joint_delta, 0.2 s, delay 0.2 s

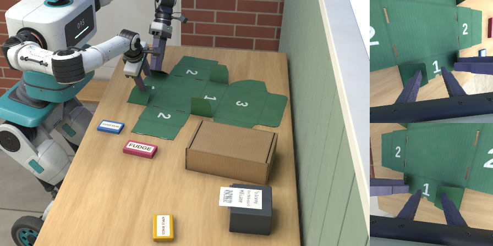R joints 106 31 -101 116 -74 52 -100, 370 38 844, -1 50 -87, 2 -87 -50, 54. L joints 96 67 -90 124 -69 68 -124, 369 149 844, 1 -49 -87, 2 -87 49, 54. Torso joints 212. Base. Camera 1068 -1587 1869, -26 78 -57, 95 32 1

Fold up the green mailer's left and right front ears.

R486475467494464459518500 L469486480506460459509500 B500500500
